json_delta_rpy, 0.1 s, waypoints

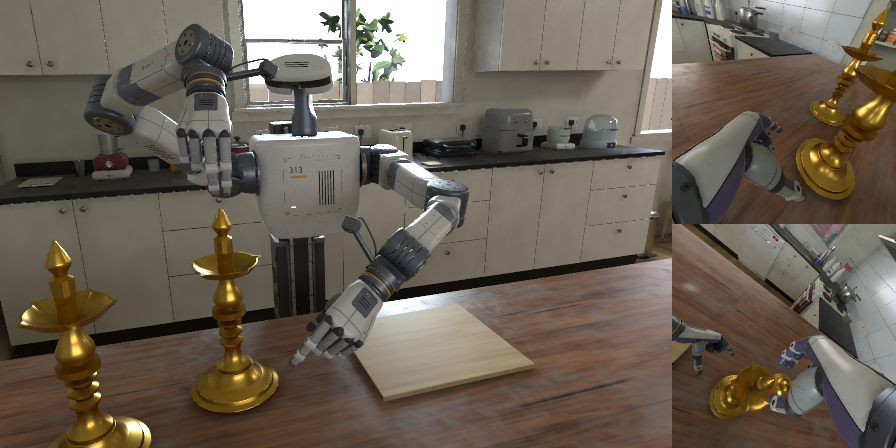R 601 -264 360, 0 -1 -100, 100 -10 0, 46, tips 15 16 124, 23 77 125, 7 77 125, -10 40 66, -21 39 60. L 668 -157 100, -34 -65 -68, -89 46 0, 65, tips 15 8 124, 15 -101 125, 6 -44 75, -10 -41 65, -22 -39 59. Base. Camera 1337 -302 505, -92 28 -29, 29 96 -2

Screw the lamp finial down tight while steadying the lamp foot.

{"right": {"position": {"x": -13.7, "y": 0.6, "z": 7.6}, "rotation": {"roll": 0.1, "pitch": 0.1, "yaw": -0.1}, "grip": 0.62, "thumb": {"thumb_x": 0.0, "thumb_y": -7.0, "thumb_z": 0.0}, "index": {"index_x": 0.0, "index_y": 7.0, "index_z": 0.0}, "middle": {"middle_x": 0.0, "middle_y": 7.0, "middle_z": 0.0}, "ring": {"ring_x": 0.0, "ring_y": 0.0, "ring_z": 0.2}, "little": {"little_x": 0.8, "little_y": -0.2, "little_z": -0.3}}, "left": {"position": {"x": 0.6, "y": -0.3, "z": 0.6}, "rotation": {"roll": 0.2, "pitch": -0.3, "yaw": -0.1}, "thumb": {"thumb_x": 0.2, "thumb_y": 0.0, "thumb_z": -0.3}, "index": {"index_x": 0.1, "index_y": -0.1, "index_z": 0.0}, "middle": {"middle_x": 0.0, "middle_y": 0.0, "middle_z": 0.1}, "ring": {"ring_x": 0.0, "ring_y": 0.0, "ring_z": -0.9}, "little": {"little_x": 0.5, "little_y": -0.1, "little_z": -0.7}}, "base": {"forward": 0.0, "left": -0.8, "turn_left": 0.0}}
